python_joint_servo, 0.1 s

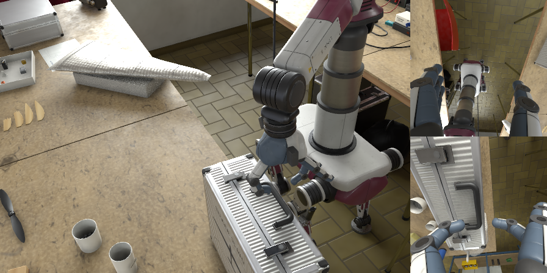R joints 107 13 -58 62 -118 66 29, 550 -602 324, 10 -1 -99, 8 100 0, 45, tips 0 -33 130, 23 99 132, 0 30 130, -23 99 132. L joints 113 4 87 84 113 91 -11, 454 -73 487, 0 0 -100, 0 -100 0, 126, tips 0 76 145, 23 -74 147, 0 -74 147, -23 -74 147. Torso joints 338. Camera 1023 -926 948, -72 26 -64, 40 91 -9
right.servo_j([1.869, 0.219, -1.018, 1.087, -2.054, 1.153, 0.503])
right.gripper.move(0.045)
right.move_thumb(0.000, -0.033, 0.130)
right.move_index(0.023, 0.099, 0.132)
right.move_middle(0.000, 0.030, 0.130)
right.move_ring(-0.023, 0.099, 0.132)
left.servo_j([1.966, 0.064, 1.516, 1.458, 1.966, 1.588, -0.185])
left.gripper.move(0.126)
left.move_thumb(0.000, 0.076, 0.145)
left.move_index(0.023, -0.074, 0.147)
left.move_middle(0.000, -0.074, 0.147)
left.move_ring(-0.023, -0.074, 0.147)
torso.move(0.338)

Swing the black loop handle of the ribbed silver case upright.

right.servo_j([1.850, 0.219, -1.004, 1.096, -2.040, 1.130, 0.492])
right.gripper.move(0.026)
right.move_thumb(0.000, -0.023, 0.129)
right.move_index(0.023, 0.103, 0.129)
right.move_middle(0.000, 0.019, 0.131)
right.move_ring(-0.023, 0.103, 0.129)
left.servo_j([1.966, 0.064, 1.516, 1.456, 1.966, 1.589, -0.185])
